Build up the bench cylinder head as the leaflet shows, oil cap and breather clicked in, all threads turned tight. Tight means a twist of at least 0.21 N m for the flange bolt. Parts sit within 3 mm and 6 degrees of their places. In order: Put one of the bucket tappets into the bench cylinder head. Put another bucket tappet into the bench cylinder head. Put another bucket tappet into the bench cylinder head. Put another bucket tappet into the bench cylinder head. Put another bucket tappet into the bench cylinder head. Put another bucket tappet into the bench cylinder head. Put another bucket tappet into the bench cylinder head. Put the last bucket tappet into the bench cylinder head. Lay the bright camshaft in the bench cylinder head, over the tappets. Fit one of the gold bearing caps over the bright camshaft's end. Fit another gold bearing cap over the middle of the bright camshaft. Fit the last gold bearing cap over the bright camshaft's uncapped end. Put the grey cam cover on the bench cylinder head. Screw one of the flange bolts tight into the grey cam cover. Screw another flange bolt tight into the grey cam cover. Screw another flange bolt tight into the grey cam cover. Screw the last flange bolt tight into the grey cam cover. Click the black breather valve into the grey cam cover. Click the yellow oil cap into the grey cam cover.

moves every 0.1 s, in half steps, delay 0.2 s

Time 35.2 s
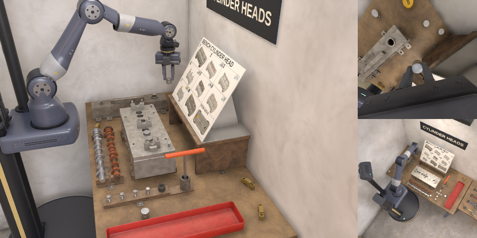C530 R483654611501600500599499488026e409563583

R440498402499482502500
R448500399500482500500
R455498394500482500500
R466498391497482501500
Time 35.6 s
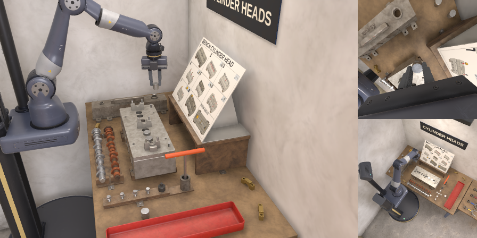C530 R470653591500600500600500502026e397554573

R478498390497482501500
R486498387500482500500
R490498387500482500500
R491502390498482499500
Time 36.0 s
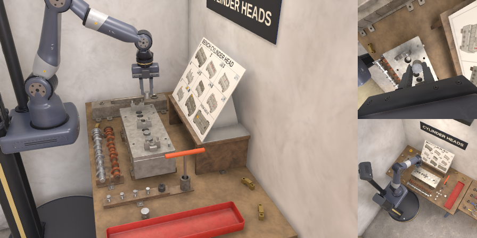C530 R464653567500600500599500516026e391551564

R493518409498486499500
R495536430499490502500
R497548458499492502500
R499550484
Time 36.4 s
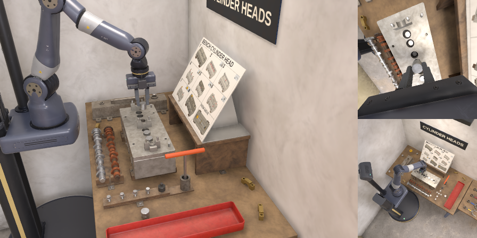C530 R462657547500600500596500527026e392551558

R499544497
R500532500
R500516500
hold
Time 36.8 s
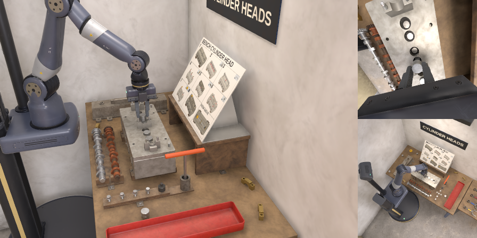C530 R462667544500600500596501528026e398554556

hold
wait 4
R499500502
hold
hold
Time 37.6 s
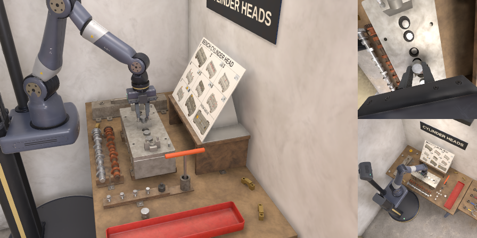C530 R462667545500600500596500528026e398554556

hold
R497510501
R497520501
R498524499
R498522499
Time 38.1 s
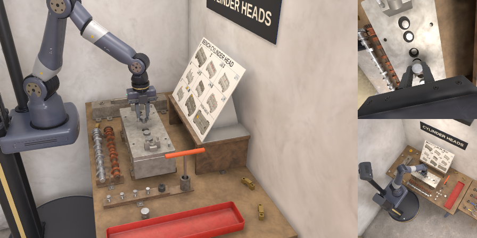C530 R462669545500600500596500528026e399555556

R497520501
R497514501
R497506501
hold
